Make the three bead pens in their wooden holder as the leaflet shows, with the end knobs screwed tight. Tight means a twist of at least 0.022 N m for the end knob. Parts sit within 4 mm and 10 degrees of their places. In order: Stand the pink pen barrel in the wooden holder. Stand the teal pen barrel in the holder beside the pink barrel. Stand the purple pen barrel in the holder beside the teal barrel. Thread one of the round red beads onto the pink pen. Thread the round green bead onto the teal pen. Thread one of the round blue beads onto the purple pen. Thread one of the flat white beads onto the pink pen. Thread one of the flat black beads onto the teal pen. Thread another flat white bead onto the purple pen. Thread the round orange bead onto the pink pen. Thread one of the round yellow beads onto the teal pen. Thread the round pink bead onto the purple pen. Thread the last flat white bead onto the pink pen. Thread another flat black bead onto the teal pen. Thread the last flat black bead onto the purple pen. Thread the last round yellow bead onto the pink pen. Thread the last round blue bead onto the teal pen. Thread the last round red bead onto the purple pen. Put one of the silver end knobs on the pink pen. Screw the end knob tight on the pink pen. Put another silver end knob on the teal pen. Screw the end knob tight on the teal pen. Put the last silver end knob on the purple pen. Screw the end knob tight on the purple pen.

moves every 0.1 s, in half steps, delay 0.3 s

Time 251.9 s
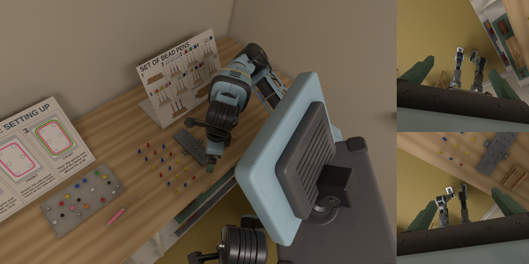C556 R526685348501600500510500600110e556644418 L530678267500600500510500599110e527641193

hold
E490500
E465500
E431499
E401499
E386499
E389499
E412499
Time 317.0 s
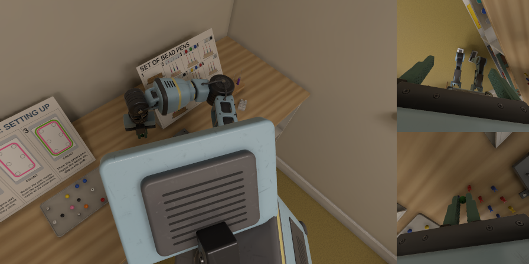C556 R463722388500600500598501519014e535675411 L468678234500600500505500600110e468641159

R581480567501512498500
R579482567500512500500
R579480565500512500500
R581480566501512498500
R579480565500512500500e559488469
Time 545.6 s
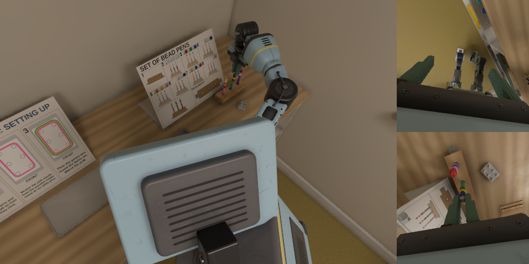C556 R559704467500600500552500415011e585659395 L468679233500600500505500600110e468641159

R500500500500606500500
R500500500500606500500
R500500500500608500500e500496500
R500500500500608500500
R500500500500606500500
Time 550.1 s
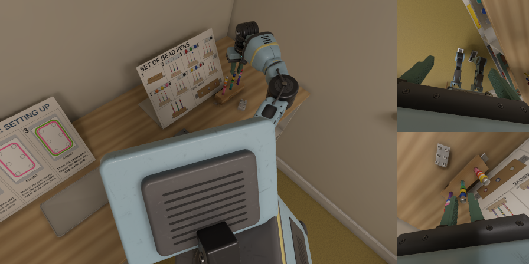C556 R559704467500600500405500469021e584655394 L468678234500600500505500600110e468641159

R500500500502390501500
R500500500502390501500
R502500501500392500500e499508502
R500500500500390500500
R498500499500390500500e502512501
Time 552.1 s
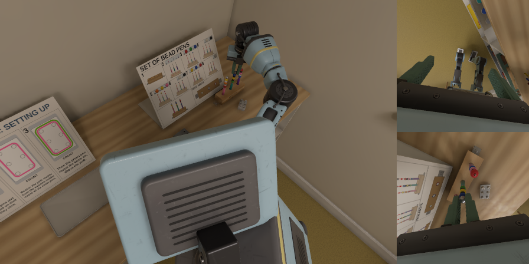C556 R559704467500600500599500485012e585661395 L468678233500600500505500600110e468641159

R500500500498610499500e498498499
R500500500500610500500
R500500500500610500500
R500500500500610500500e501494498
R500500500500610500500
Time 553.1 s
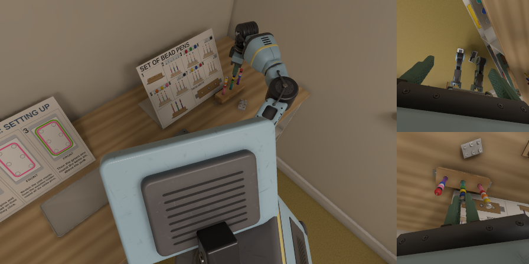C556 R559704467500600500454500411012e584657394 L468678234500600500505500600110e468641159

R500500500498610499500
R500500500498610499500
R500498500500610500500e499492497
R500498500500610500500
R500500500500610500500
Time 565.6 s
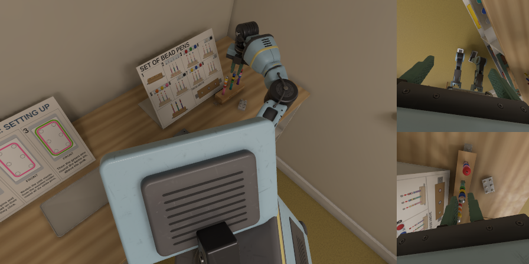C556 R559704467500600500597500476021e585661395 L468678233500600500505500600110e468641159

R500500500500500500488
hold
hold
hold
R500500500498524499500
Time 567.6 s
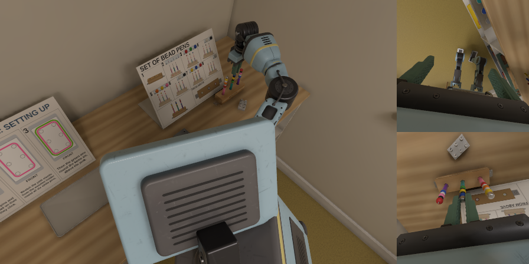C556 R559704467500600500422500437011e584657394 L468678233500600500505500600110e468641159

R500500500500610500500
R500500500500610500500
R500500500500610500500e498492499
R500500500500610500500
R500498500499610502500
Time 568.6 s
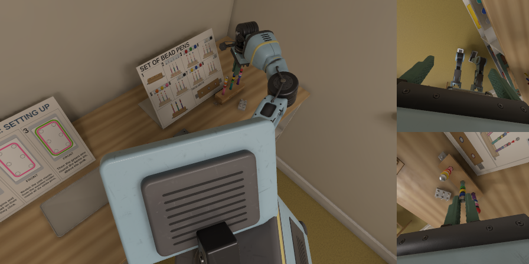C556 R559704467500600500483500599011e583651393 L468678233500600500505500600110e468641159

R500500500500586500500
R500500500500542500500
hold
hold
R500500500500498500510
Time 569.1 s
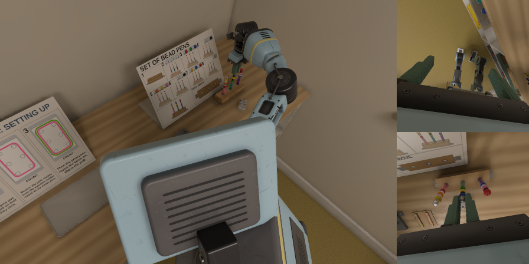C556 R559704467500600500572500569011e581647393 L468678234500600500505500600110e468641159

hold
hold
hold
R500500500500492500500
R500500500500454500500e506512500
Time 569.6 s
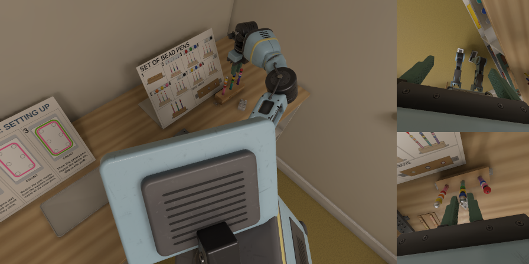C556 R559704467500600500575500566022e581646393 L468678234500600500505500600110e468641159

R500500500500414500500
R500500500500394500500
R500500500502390501500e508518503
R500500500502390501500
R500500500500390500500
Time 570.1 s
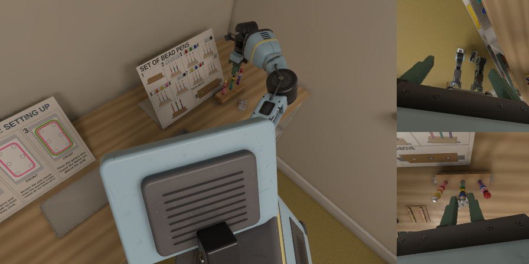C556 R559704467500600500540500592021e582649393 L468678234500600500505500600110e468641159

R500500500500390500500e503516503
R500502500500390500500
R500502500503390499500
R500500500503390499500e506512502
R500500500500390500500
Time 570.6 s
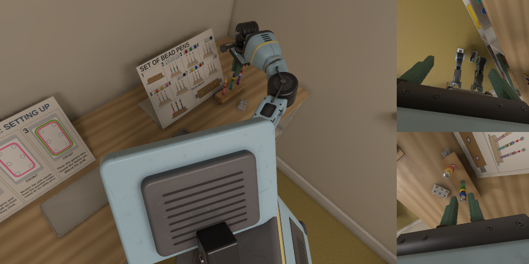C556 R559704467500600500449500586021e583652394 L468678233500600500505500600110e468641159

R498500499500390500500
R500500500500390500500e503512499
R500500500500390500500
R500500500502390501500
R500500500502390501500e504510499
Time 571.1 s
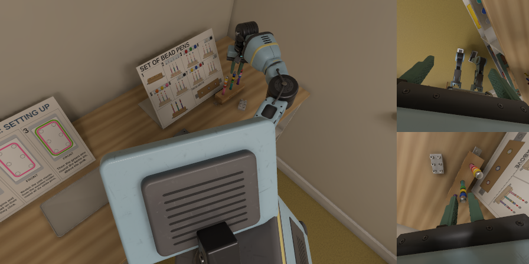C556 R559704467500600500400500500021e584655394 L468678234500600500505500600110e468641159

R502500501500390500500
R500500500500390500500
R500500500500390500500e503512499
R500500500502390501500
R500502500502390501500
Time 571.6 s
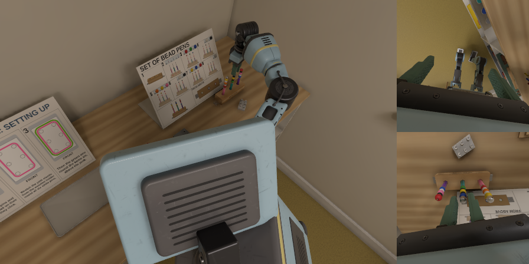C556 R559704467500600500450500413021e584658395 L468678233500600500505500600110e468641159

R500500500500390500500
R500500500500390500500e500510500
R500500500500390500500
R500500500502390501500
R500500500502398501500e503506499
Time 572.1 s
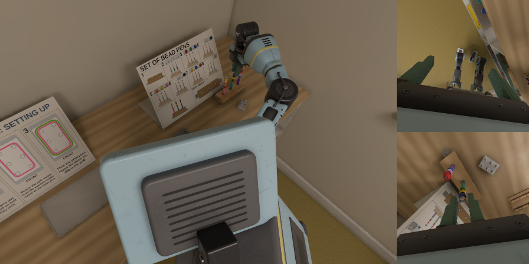C556 R559704467500600500550500413021e585660395 L468678234500600500505500600110e468641159

R500500500501436498500
hold
hold
R500500500500500500487
hold
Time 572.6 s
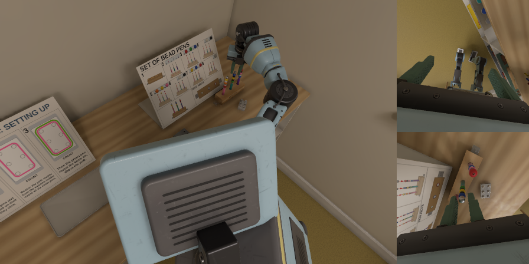C556 R559704467500600500599500485021e585661395 L468678233500600500505500600110e468641159

hold
hold
R500500500500508500500
R500500500500546500500
R500500500500588500500
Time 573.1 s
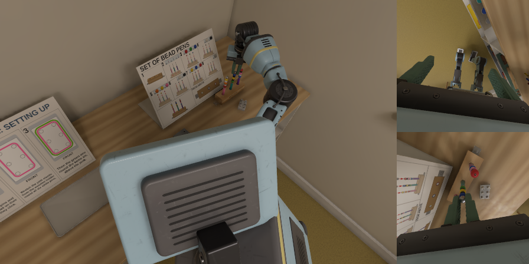C556 R559704468500600500599500486011e585661395 L468678233500600500505500600110e468641159

R500500500500606500500e500500500
R500500500499610502500
R500500500499610502500
R500500500498610499500e498496499
R500500500498610499500
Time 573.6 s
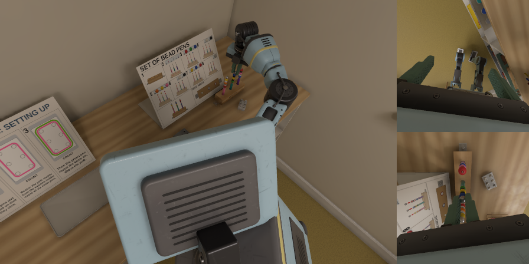C556 R559704467500600500577500437011e585660395 L468678233500600500505500600110e468641159

R500500500500610500500
R500500500500610500500
R500500500500610500500e501496498
R500500500500610500500
R500500500500610500500
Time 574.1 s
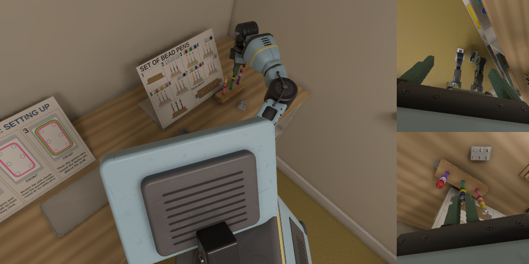C556 R559704467500600500484500401011e584659395 L468678234500600500505500600110e468641159

R502500501498610499500e499496497
R500500500500610500500
R500500500500610500500
R500498500500610500500
R500498500499610502500e498492499
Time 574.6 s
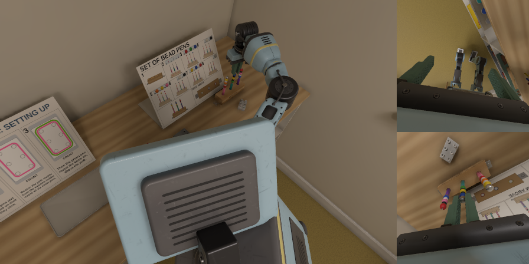C556 R559704467500600500407500464011e584657394 L468678233500600500505500600110e468641159

R500500500499610502500
R500500500498610499500
R500500500498610499500e496490499
R500500500500610500500
R500500500500610500500
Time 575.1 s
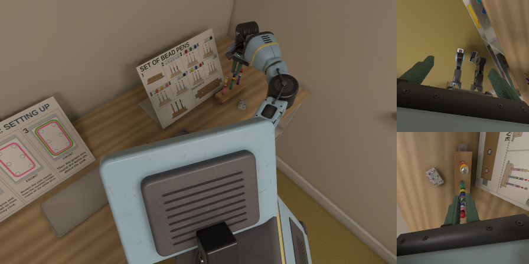C556 R559704468499600500422499562011e584654394 L468678233500600500505500600110e468641159

R500500500500610500500e496488499
R500500500499610502500
R500500500499612502500
R500498500498604499500
R500498500500564500500e498494499
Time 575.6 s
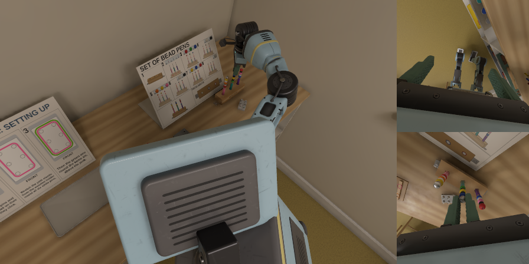C556 R559704467500600500514500599012e583650393 L468678233500600500505500600110e468641159

R500498500500522500500
hold
hold
R500500500500470500500
R500500500500446500510
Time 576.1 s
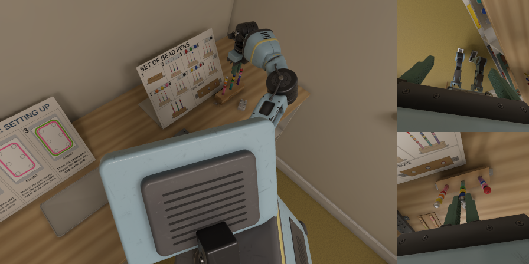C556 R559704467500600500575500566012e581648393 L468678234500600500505500600110e468641159

R500500500500462500500
R500500500500486500500
hold
R500500500500494500500
R500500500500456500500
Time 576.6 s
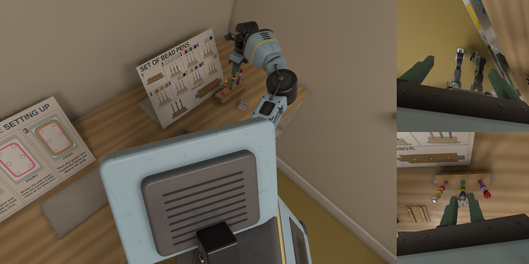C556 R559704467500600500556500583021e582648393 L468678234500600500505500600110e468641159

R500500500500412500500e506516502
R500500500502394501500
R500502500502392501500
R500500500501390498500e504516501
R500500500501390498500
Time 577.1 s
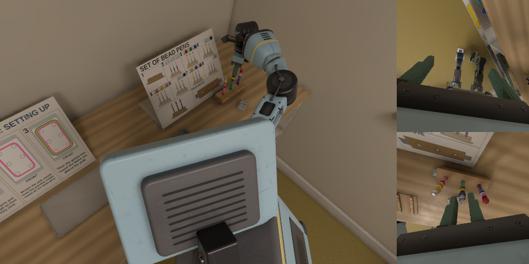C556 R559704467500600500524500597021e582650393 L468678233500600500505500600110e468641159

R500500500500390500500
R500500500500390500500
R500502500500390500500e504514501
R500502500502398501500
R500500500502438501500
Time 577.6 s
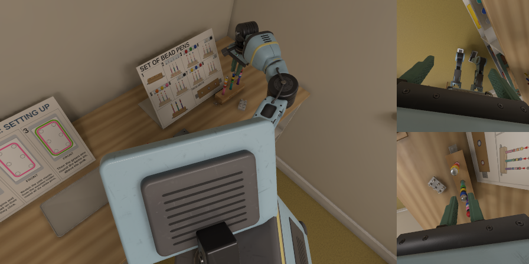C556 R559704467500600500422500563021e583654394 L468678234500600500505500600110e468641159

R500498500500478500500
hold
hold
R499480497500500500500
R494460492500496500500
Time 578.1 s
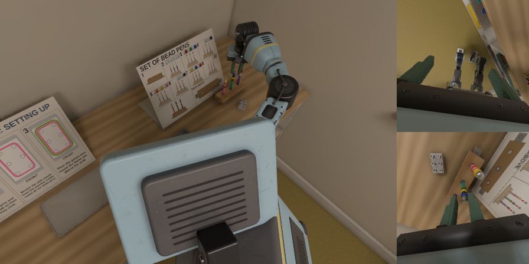C556 R559704467500600500400500508021e584655394 L468678233500600500505500600110e468641159

R477470473500482500500e513490487
R457494454500468500500e525500481
R447508444500464500500e528502480
R446512442500462500500e523504482
R448514442500462500500
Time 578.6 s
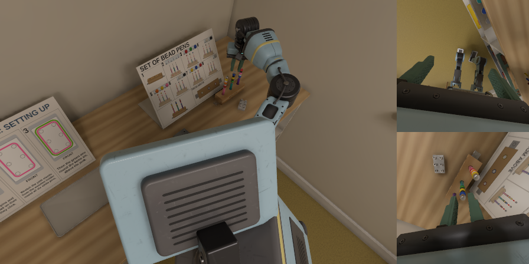C556 R556699463500600500400500498021e586653392 L468678233500600500505500600110e468641159

R448516442500462500500
R447514444499464502500
R445514443497464501500
R446514442498462499500e504510501
R448516442500462500500e501512504
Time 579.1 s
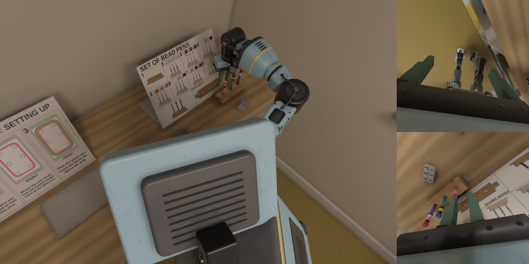C556 R541702447500600501407501463021e591654388 L468678233500600500505500600110e468641159

R447516444500464500500e498510506
R447514444499464502500
R445514443499462502500
R448514442500462500500
R448514442498462499500
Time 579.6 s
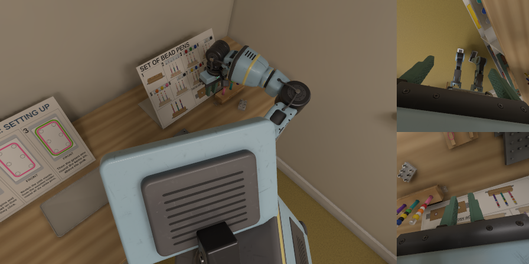C556 R528706433500600500423501436021e592656388 L468678234500600500505500600110e468641159

R445514443498464499500e478514522
R445514443500464500500
R447514444500462500500
R448514442500462500500
R448516442499464502500
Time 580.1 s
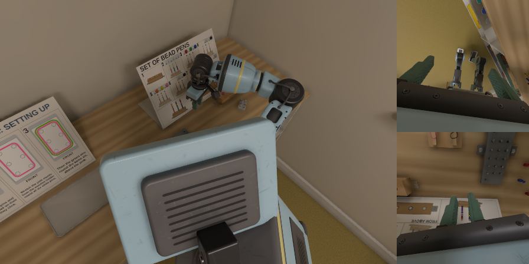C556 R514710417500600500450500413021e587657393 L468678233500600500505500600110e468641159

R447516444499464502500
R447514444500462500500e447518531
R446514442500462500500e438522532
R445514443500464500500e435522531
R447514444500464500500
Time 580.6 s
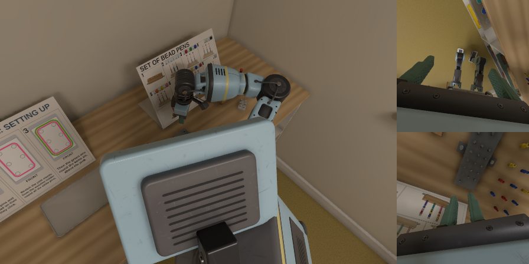C556 R498714400500600500488500401021e574661401 L468678233500600500505500600110e468641159

R448514442500462500500
R448514442500462500500
R448516442498462499500
R445516443498464499500
R445514443500464500500
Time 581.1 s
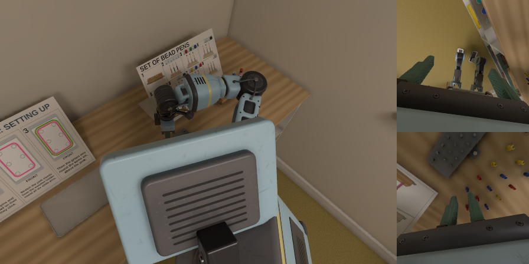C556 R483718384500600501523501403021e555667409 L468678234500600500505500600110e468641159

R448514442500464500500
R448514442499462502500
R447514444499462502500
R448514442500464500500
R446514442500464500500e412530479
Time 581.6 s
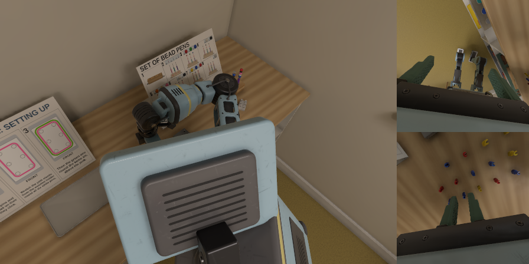C556 R470722369501600500553500415021e535674411 L468678234500600500505500600110e468641159

R445514443500462500500e419524477
R447514444500462500500
R448516442500464500500
R448518442501464503500
R450518447501464503500
